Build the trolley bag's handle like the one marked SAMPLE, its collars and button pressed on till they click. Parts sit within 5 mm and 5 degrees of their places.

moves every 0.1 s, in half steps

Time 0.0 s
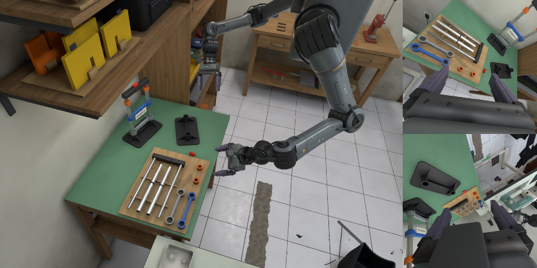C547 R517708521501580439585468459094e579643600 L523716412432568530508466594094e636656422

R500500500500500500460
R498516501504502502460 L491494513499500498500
R492544503510506505460 L479486530497498495500
R489568505516510506500 L468478546496498493500
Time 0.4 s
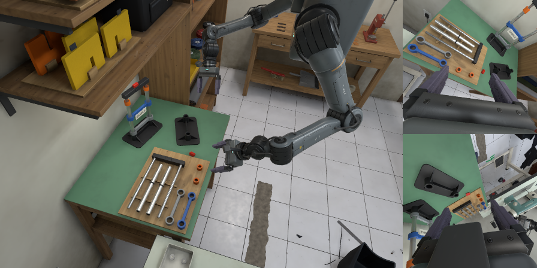C547 R516715522497583444585472454094e579644599 L519714416434570528506468594094e635657423

R487580506521514508500 L463474557495498492500
R486588504524516508460 L458472565494498490500e469522529
R483594506525516510460 L454470569492498488500e459526533
R483588506524514511474 L452468571491498489500e454528532
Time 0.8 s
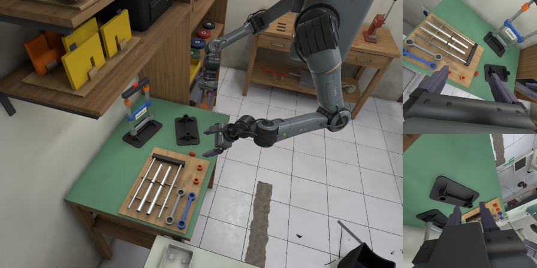C547 R512735523486591460580487442037e580649593 L510707431439576523502473596094e628662429

R485578502521514510500 L453468568494498490500e455526507
R488562500517512508500 L454468569494498490500e451524493
R491546496513508506500 L454468569491498489500
R493530500509506504500 L458472565494498490500
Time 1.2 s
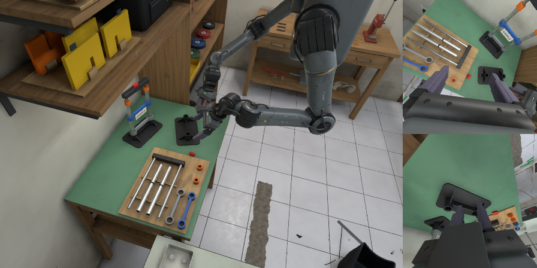C547 R510747523479594472576498435032e580653586 L499700446445582517499478598094e617667430

R496518500 L467476552495498492500
R496510498501502502500 L477484534497498495500
R500504496501500502500 L487490520498498497500
L494496513
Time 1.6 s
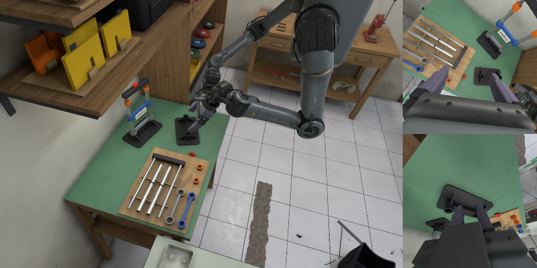C547 R510749523478594474575500434032e580654584 L495697453448584514496481598094e608670426

hold
hold
hold
B500501501
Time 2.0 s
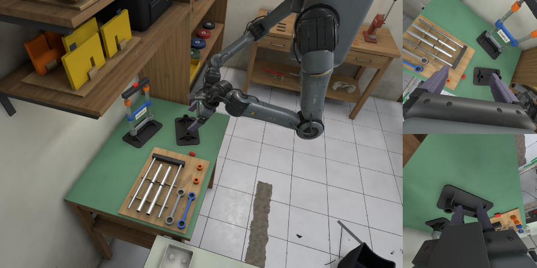C547 R510749523478594474575500434032e580654584 L495697453448584515496481598094e607670425

B501506505
B503516511
B505527519
B506537526
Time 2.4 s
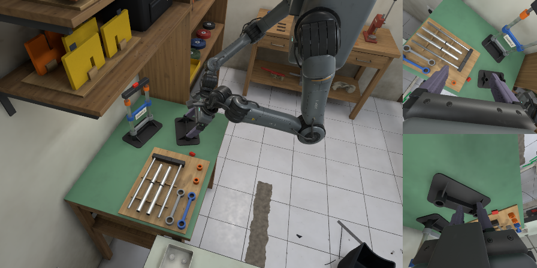C547 R504749511479594473578500437032e574654577 L493697440448584512492481598094e607670419

R498500497 B507545533
B508552538
B509558542
B509562545
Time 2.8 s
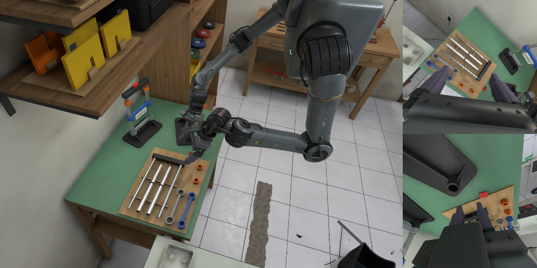C547 R492749475482594471585500447032e555654551 L490697404446584506480481596094e605670398

B509564547
B509564547
B509563546
B509560544
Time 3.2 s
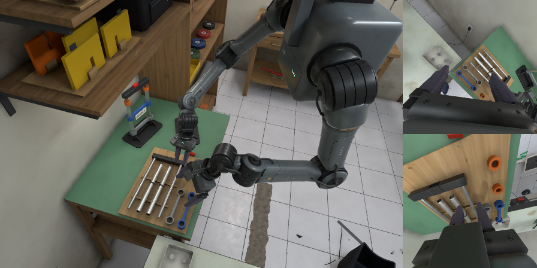C547 R485749431486594468592500460032e535654515 L492697360446584498466481592094e607670371

B508555541
B507549536
B506542530
B505533524
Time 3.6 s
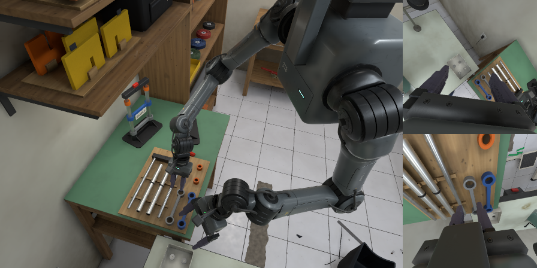C547 R483749398490594467595500470032e523654485 L498697328447584492457481588094e611670351

B504522517
B502512509
hold
hold
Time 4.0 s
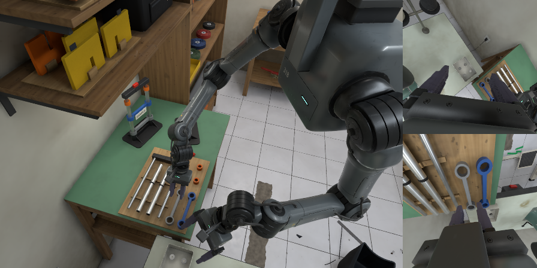C547 R483749391491594467596500472032e520654476 L500697322447584491455481587094e613670345

hold
hold
hold
R497530495
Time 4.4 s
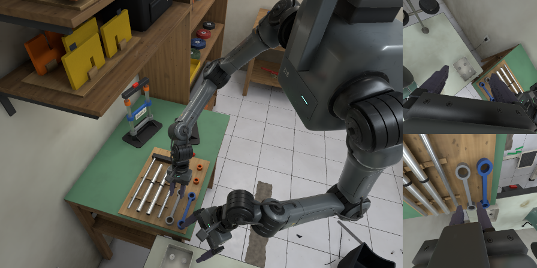C547 R483750391491594467596500472032e521654477 L500697322447584491455481587094e613670345

R495558492
R497560488
R496552490
R496542493
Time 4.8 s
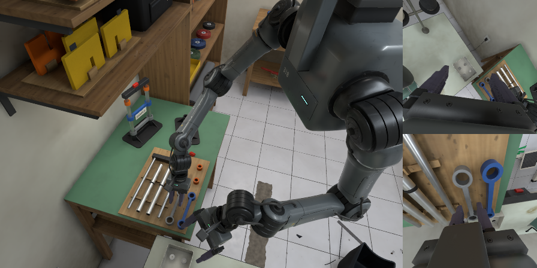C547 R482763389491594467596500472032e522656467 L500697322447584491455481587094e613670344

R496534493
R496526493
R498520494
R498510497
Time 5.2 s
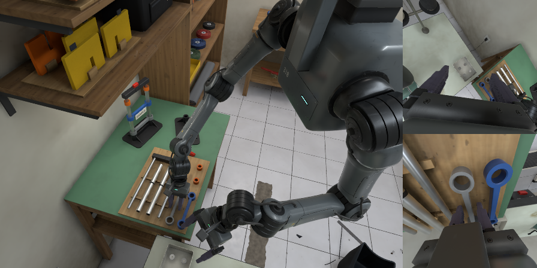C547 R482768387491594467596500473032e522656459 L500697322447584491455481587094e613670344

hold
hold
R500500500500502500468
hold
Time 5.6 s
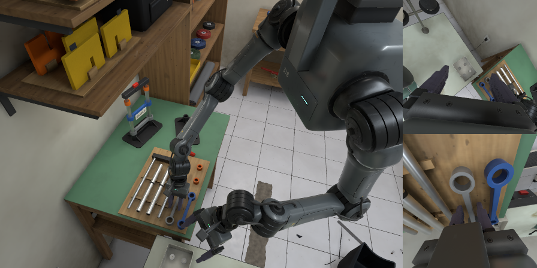C547 R481768387491594467596500472032e523656459 L500697322447584491455481587094e613670345

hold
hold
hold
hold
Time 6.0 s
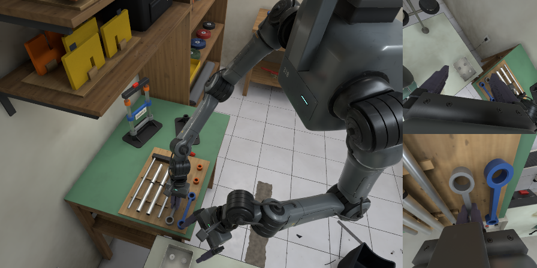C547 R481768387490594467596500472011e523656459 L500697322447584491455481587094e613670345

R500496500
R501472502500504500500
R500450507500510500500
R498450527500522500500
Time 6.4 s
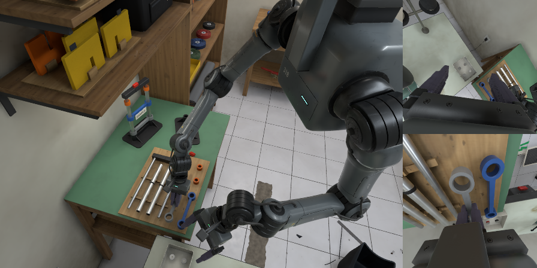C547 R481761389488594468594500466012e522656465 L500697322447584491455481587094e613670345

R501462542500532500500
R503472553500538500500
R502478556500538500500e533510562
R502484558500538500500
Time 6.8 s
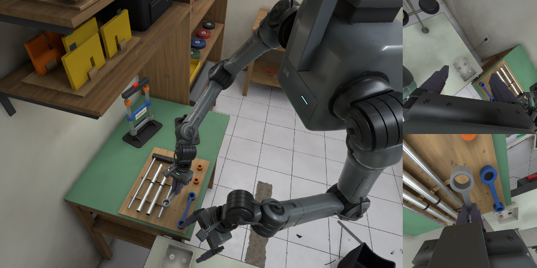C547 R482755400480594472581500441011e527657481 L500697322447584491455481587094e613670345

R500486559500538500500
R500488559500538500500
R503490560500538500500
R503490560500538500500
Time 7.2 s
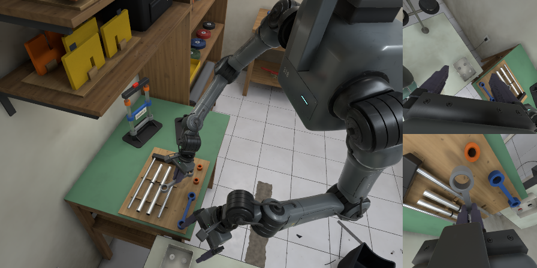C547 R482752414473594479560500420011e534658492 L500697322447584491455481587094e613670345

R501492561500538500500
R502492563500538500500
R504492562500538500500
R504494562500538500500
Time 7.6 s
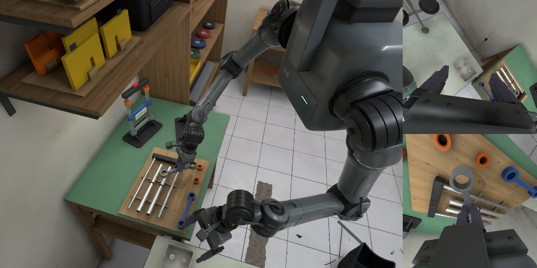C547 R482750428468594488534499406011e540657501 L500697322447584491455481587094e613670345

R501494561500536500500
R502494563502536499500e532498525
R504496562502538499500
R505496561500538500500
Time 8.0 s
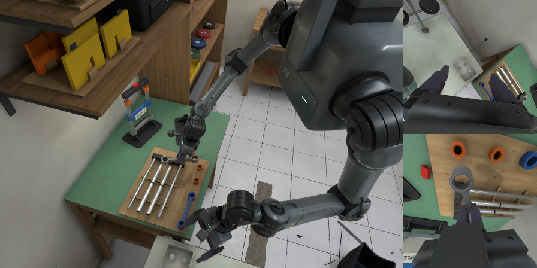C547 R483749441466594498505500400011e547656507 L500697322447584491455481587094e613670344

R504496562501538502500
R505496563501538502500
R505496563500538500500
R505498563500538500500
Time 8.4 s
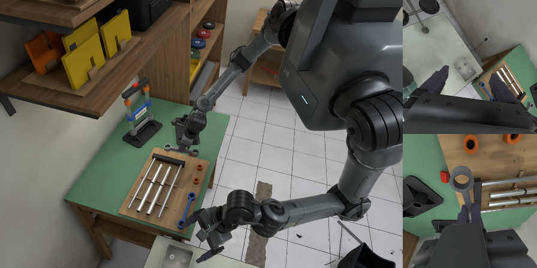C547 R484748456467594508476500403011e552655512 L500697322447584491455481587094e613670344

R504498562500538500500
R505498561500538500500
R505498561502538499500
R506498562502538499500
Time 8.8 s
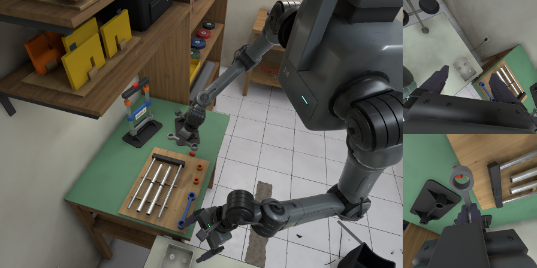C547 R485748469471594518448500414011e558655514 L500697322447584491455481587094e613670345

R506500562500536500500
R506502562500538500500e531508500
R506502562500538500500e531510492
R508502561500538500500
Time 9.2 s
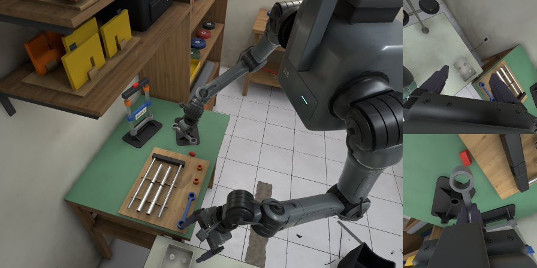C547 R487748483477594525426500433011e565656514 L500697322447584491455481587094e613670345

R507502560502538499500
R505502561502538499500
R505504561500538500500
R507506560501536502500
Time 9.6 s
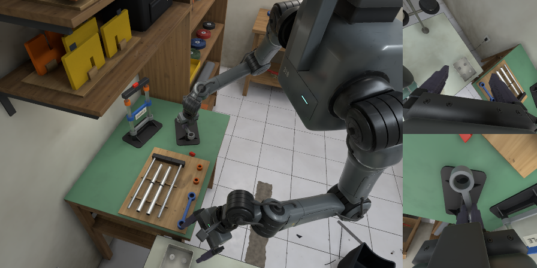C547 R488749497486594530410500457011e569658511 L500697322447584491455481587094e613670344

R509508558500536500500
R507510552500534500500
R505512542502528499500
R503512531502522499500
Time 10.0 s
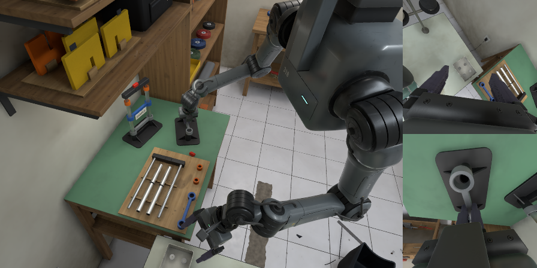C547 R490751508494594533402501480011e570660508 L500697322447584491455481587094e613670344

R501510521500516500500
R500510512500510500500
R500508504501506502500
hold
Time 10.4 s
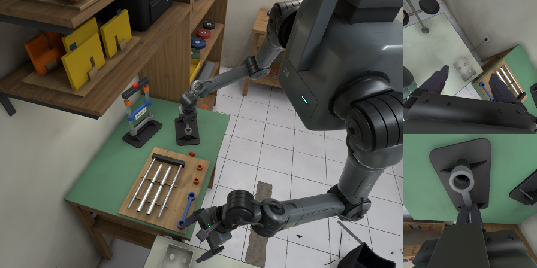C547 R490753510496594534401500487011e569661507 L500697322447584491455481587094e613670344

R501500502500500500500
hold
hold
R499500498
hold
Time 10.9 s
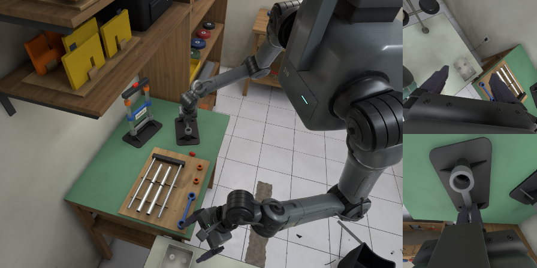C547 R490753510496594534401500487011e569661507 L500697322447584491455481587094e613670344

hold
R499506503
R499512503
R498512501
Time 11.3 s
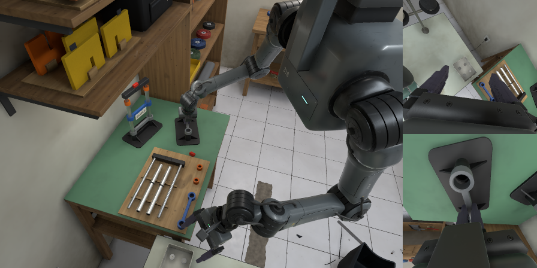C547 R490755510496594534401500487011e568661507 L500697322447584491455481587094e613670344

R498510501
R500506500
hold
R502502499500500500500
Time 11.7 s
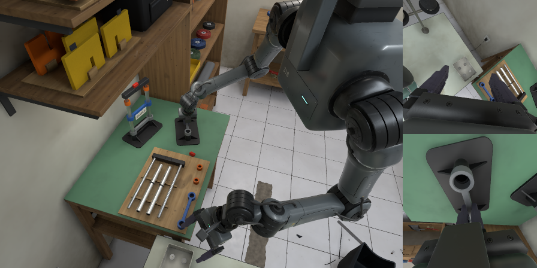C547 R489756510495594534401500487011e567661507 L500697322447584491455481587094e613670344

hold
R502502499500500500515
hold
hold
hold
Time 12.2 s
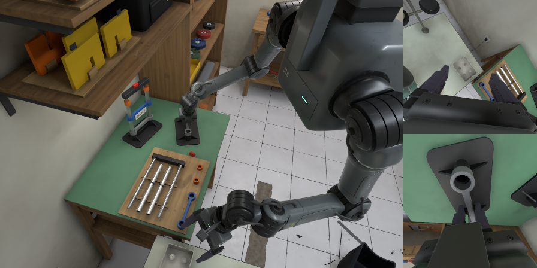C547 R490756510495594534401500487026e568661507 L500697322447584491455481587094e613670344

hold
hold
R500496500
R500474493
R500452478
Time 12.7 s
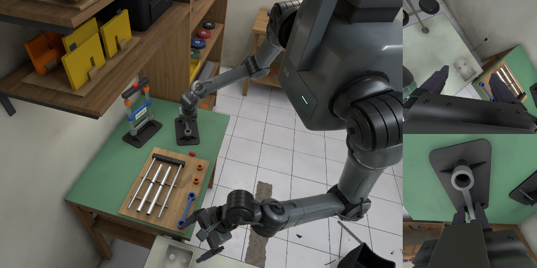C547 R490752509495594534401500487026e569661507 L500697322447584491455481587094e613670344

R498444459491506501500
R493446440481510500500
R486462421477512501500e512544407
R478482405473514503512
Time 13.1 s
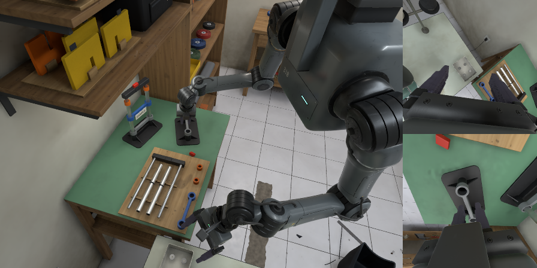C547 R487742494496598520400497495026e573667494 L500697322447584491455481587094e613670345

R475496397471514502500
R472502397472514501500
R471508398472516501500
R471512398471516502500
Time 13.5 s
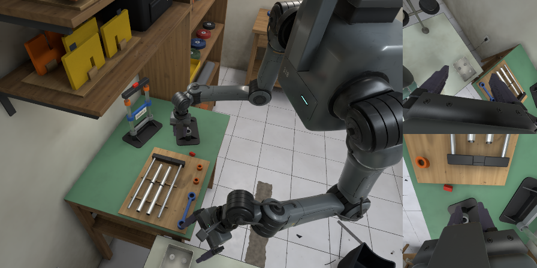C547 R481743471496600499400496507038e569672475 L500697322447584491455481587094e613670345

R472516400471514502500
R470518401472514504500
R469522403472514504500
R471526407472514501500
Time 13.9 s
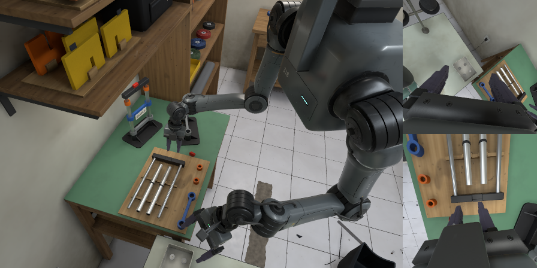C547 R475748449493597477402497519038e563672463 L500697322447584491455481587094e613670345

R475526416475514502500
R478526429478512502500
R485526450483508504500
R487520465488506503500
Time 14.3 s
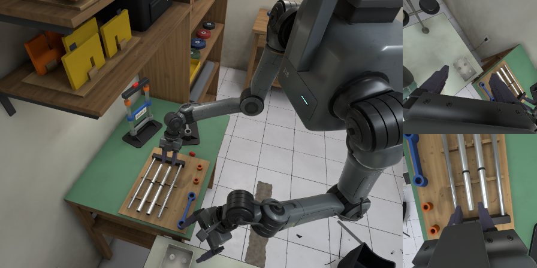C547 R470754435489593464404499527038e558671457 L500697322447584491455481587094e613670345

R494516480493504500500
R498510489496502500500
R498504497
hold
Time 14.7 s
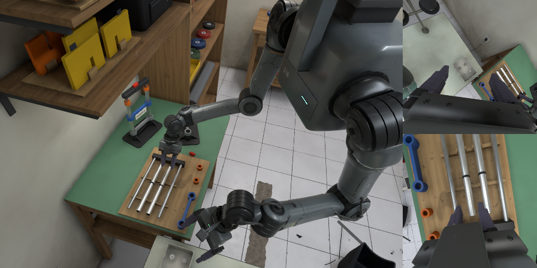C547 R470756433489591461404500528038e556671457 L500697322447584491455481587094e613670345

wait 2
R501502502
R500514496
R496536486
R494546483
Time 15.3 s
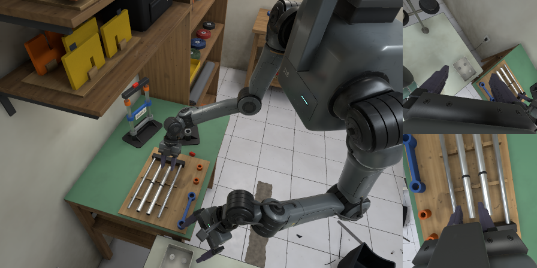C547 R469760432489591461404500528038e554671458 L500697322447584491455481587094e613670345

R495542484
R497532488
R496526490
R496518493
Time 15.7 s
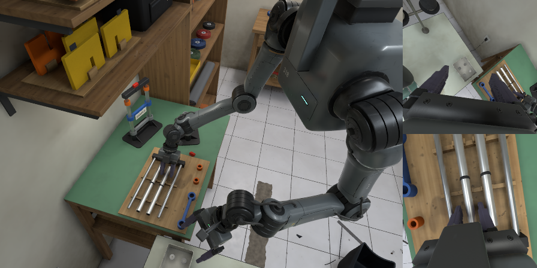C547 R468767429489591461404500528038e548669459 L500697322447584491455481587094e613670345

hold
hold
R503500501500500500462
R502500499
